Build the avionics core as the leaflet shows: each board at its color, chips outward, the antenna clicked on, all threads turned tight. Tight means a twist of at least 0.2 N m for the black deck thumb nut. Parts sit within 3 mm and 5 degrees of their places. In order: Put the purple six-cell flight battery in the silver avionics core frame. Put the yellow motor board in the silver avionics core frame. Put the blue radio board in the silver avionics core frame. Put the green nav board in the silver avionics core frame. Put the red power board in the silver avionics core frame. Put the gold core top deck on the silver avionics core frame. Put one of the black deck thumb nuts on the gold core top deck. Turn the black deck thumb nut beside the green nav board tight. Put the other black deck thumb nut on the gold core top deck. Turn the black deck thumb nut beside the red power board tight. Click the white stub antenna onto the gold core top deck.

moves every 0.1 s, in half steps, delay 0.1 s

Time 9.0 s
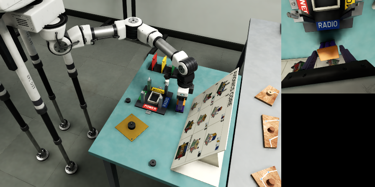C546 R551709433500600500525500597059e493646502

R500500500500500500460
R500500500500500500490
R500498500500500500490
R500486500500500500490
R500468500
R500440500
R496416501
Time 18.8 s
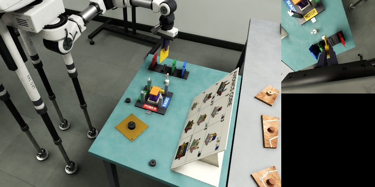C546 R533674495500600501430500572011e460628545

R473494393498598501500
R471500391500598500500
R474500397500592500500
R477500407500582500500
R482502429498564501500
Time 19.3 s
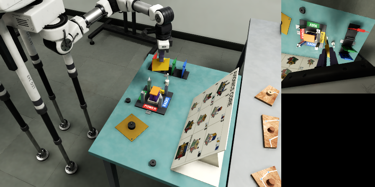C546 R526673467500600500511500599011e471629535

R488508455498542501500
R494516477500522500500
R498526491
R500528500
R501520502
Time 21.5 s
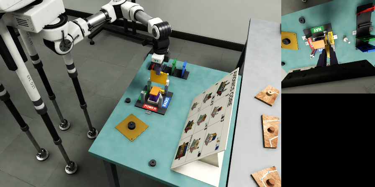C546 R524682458500600500537500593011e474635533

hold
hold
hold
R500508500
R500518500
R500534500
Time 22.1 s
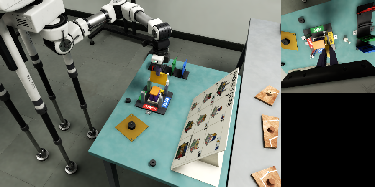C546 R524684458500600500537500593011e474636533

R500544500
R500550500
R500550500
R500544500
R500536500
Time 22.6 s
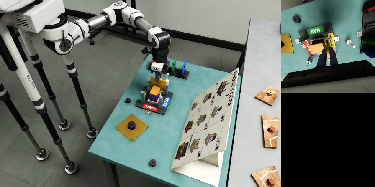C546 R524696458500600500537500593011e474642533

R500524500
R500514500
hold
hold
R500502500500500500525
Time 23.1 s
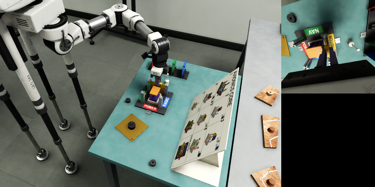C546 R524700458500600500537500593011e474644534

hold
hold
hold
hold
hold
R500498500
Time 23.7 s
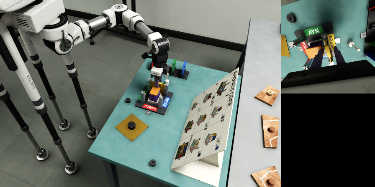C546 R524701458500600500537500593036e474644534

R500488500
R500474500
R503456503500498500500
R508446509500492500500
R521460522498474501500
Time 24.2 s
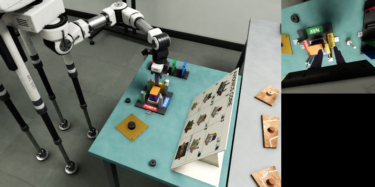C546 R525692459500600500535500594036e474639534

R539480538500456500500
R559494555500434500500
R573498569500418500500e498500501
R580500577500412500500e503502497
R581500578500410500500e506502495
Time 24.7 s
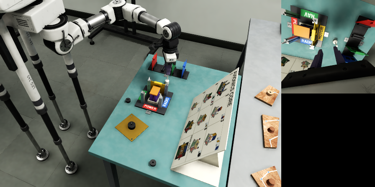C546 R540690474500600500474500597036e473638534

R583500577500408500500
R581502575502410499500
R576504572502418499500
R567506561500428497500
R547526544500448497500
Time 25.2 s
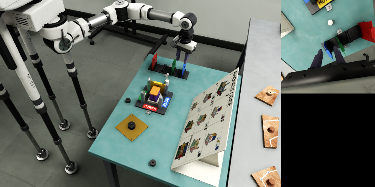C546 R560690494499600500414500551036e477638530

R529544525502468499500
R513548513500486500500
R505540503
R500528500
R499516498502500499500
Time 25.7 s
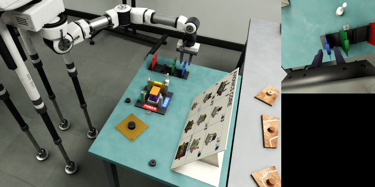C546 R564701498500600500407500537036e479643528

hold
R500504500
hold
hold
hold
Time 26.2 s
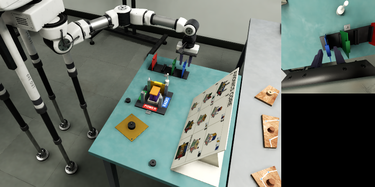C546 R564702498500600500407500537036e479643528

R500500500500500500464
hold
hold
hold
hold
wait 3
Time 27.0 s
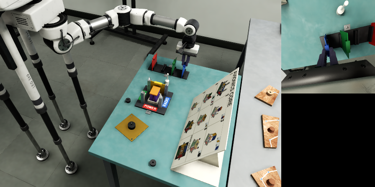C546 R564702498500600500407500537011e479643528

R499492498
R499478498
R500456500
R500430500
R496412493500490500500
R490404482500472500500
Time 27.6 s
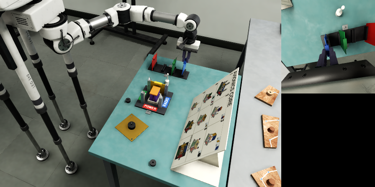C546 R564690497500600500407500536011e479636528

R480414470498450501500
R471434456498428501500
R466460447500410500500
R464482441500402500500
R463494440498400501500
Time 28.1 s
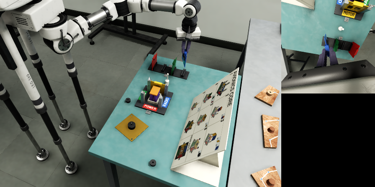C546 R557673487501600500403501477011e477627528

R461498441498398501500
R461500441498398501500
R461502441498398501500
R463500440500398500500
R461500438500398500500e504486489
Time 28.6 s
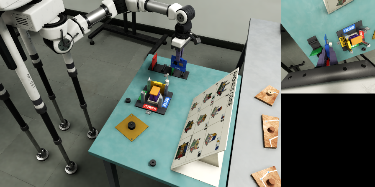C546 R547673471500600500460500408011e477622526

R461500438498400501500
R463500440498400501500
R461500441500398500500
R461500441500398500500
R462500443498402501500
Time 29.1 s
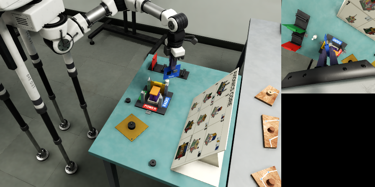C546 R537673455500600500550500413011e478617522

R465500446498410501500
R473502458500428500500
R481504471500452500500
R493512485498472501500
R498524494
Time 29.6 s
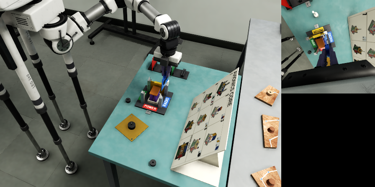C546 R530673443500600500592500460011e479612518

R500528500
R500520500
R500510500
R500506500
hold
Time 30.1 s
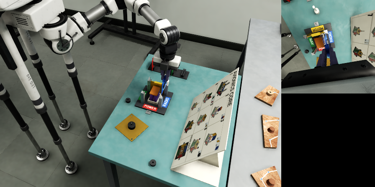C546 R530678443500600499593500463011e480614518

hold
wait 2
R500502503
R500504503
R500506500
R500506500
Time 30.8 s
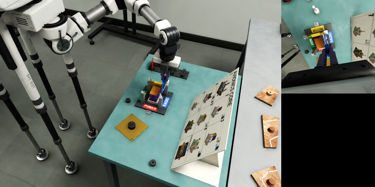C546 R530680443500600499593500463011e480614518

R500506500
R500506500
R500506500
R500508500
R500508500
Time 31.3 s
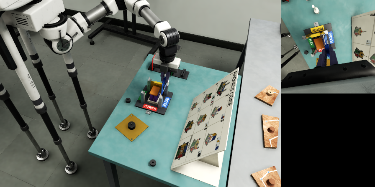C546 R530681443500600499593500463011e480615518

R500510500
hold
hold
hold
R500508500e504510499
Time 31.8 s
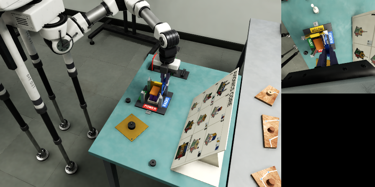C546 R530683443500600499593500463011e480616518

R500520500
R500534500
R500544500
R498552501502500499500
R500552500
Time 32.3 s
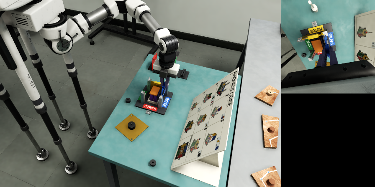C546 R530692443500600500593500463011e482620519

R501544502
R501534502
R500524503
R500514503
R501506502
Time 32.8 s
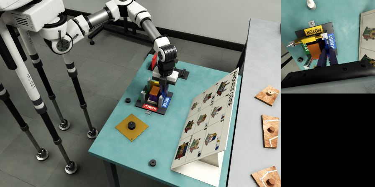C546 R530700443500600500593500463011e483624518

hold
hold
hold
R501500502500500500525
hold
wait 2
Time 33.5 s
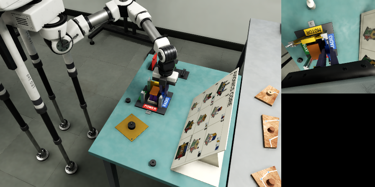C546 R530701443500600500593500463028e483624518

hold
hold
R500492500
R500480500
R501464507
R505450519
